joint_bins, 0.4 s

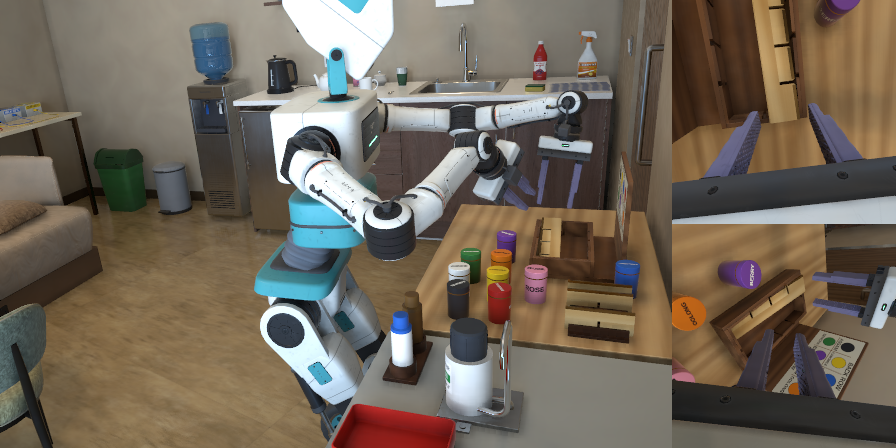R joints 70 48 -64 119 -107 56 -73, 504 -35 997, 43 64 -64, 41 49 77, 28. L joints 80 18 -59 47 -106 107 -69, 590 192 912, -13 -12 -98, -99 8 13, 65. Torso joints 324. Base. Camera 435 -1407 1459, -25 90 -35, 97 24 -8

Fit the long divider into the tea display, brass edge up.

128 128 128 128 128 128 128 56 117 143 122 172 117 121 147 129 128 128 128 128
